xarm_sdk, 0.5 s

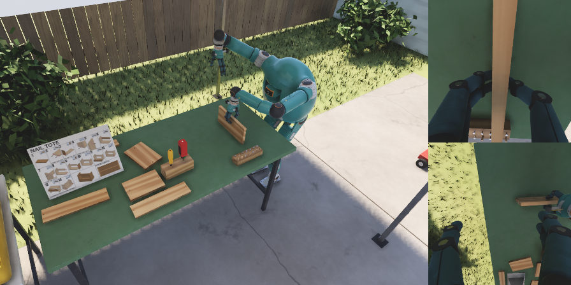R 472 -242 375, 0 0 -100, 0 100 0, 126, tips 0 -75 146, 12 74 147, -12 74 147. L 499 11 104, 2 -1 -100, -100 0 -2, 13, tips 0 16 145, 12 -14 147, -12 -14 146. Base. Camera 1509 1234 1359, -43 -60 -68, -84 54 5
right.set_servo_cartesian([472.4, -242.1, 375.4, 179.9, -0.1, 179.9])
right.set_gripper_position(850)
right.move_thumb(0.0, -74.9, 145.6)
right.move_index(11.5, 73.6, 146.7)
right.move_middle(-11.5, 73.6, 146.7)
left.set_servo_cartesian([499.2, 10.6, 104.4, -178.8, -0.3, -89.8])
left.set_gripper_position(90)
left.move_thumb(0.0, 16.2, 145.5)
left.move_index(11.5, -14.4, 146.6)
left.move_middle(-11.5, -14.3, 146.4)
base.move(0.0, 0.0, 0.0)

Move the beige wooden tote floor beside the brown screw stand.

right.set_servo_cartesian([472.7, -242.1, 375.5, 179.9, -0.2, 179.9])
left.set_servo_cartesian([499.1, 10.9, 102.2, -179.0, -0.3, -89.8])
left.set_gripper_position(313)
left.move_thumb(0.0, 33.9, 145.5)
left.move_index(11.5, -33.0, 146.6)
left.move_middle(-11.5, -32.9, 146.4)
base.move(-0.1, 0.2, 0.0)
